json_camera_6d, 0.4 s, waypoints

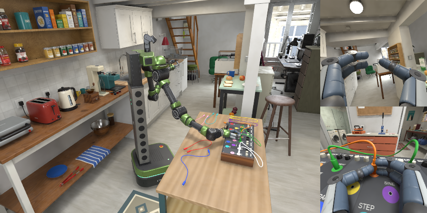R 617 215 1452, 97 13 -21, -24 31 -92, 2, tips 0 -8 126, 12 11 130, -12 11 131. L 199 -579 2433, 48 -76 44, 87 34 -35, 21, tips 0 20 130, 12 -18 131, -12 -18 131. Base. Camera 877, -5 -92 -39
{"right": {"position": [0.617, 0.215, 1.452], "rotation": [0.051, -0.942, -0.332, -0.238, 0.311, -0.920], "gripper": 0.002, "thumb": [0.000, -0.008, 0.126], "index": [0.012, 0.011, 0.130], "middle": [-0.012, 0.011, 0.131]}, "left": {"position": [0.199, -0.579, 2.433], "rotation": [-0.119, -0.548, -0.828, 0.872, 0.342, -0.351], "gripper": 0.021, "thumb": [0.000, 0.020, 0.130], "index": [0.012, -0.018, 0.131], "middle": [-0.012, -0.018, 0.131]}, "base": [0.000, 0.000, 0.000]}

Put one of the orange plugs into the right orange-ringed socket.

{"right": {"position": [0.617, 0.216, 1.452], "rotation": [0.050, -0.942, -0.331, -0.238, 0.311, -0.920], "gripper": 0.024, "thumb": [0.000, -0.021, 0.130], "index": [0.012, 0.019, 0.131], "middle": [-0.012, 0.020, 0.130]}, "left": {"position": [0.200, -0.579, 2.433], "rotation": [-0.119, -0.548, -0.828, 0.872, 0.341, -0.352], "gripper": 0.021, "thumb": [0.000, 0.020, 0.130], "index": [0.012, -0.018, 0.131], "middle": [-0.012, -0.019, 0.131]}, "base": [0.000, 0.000, 0.000]}
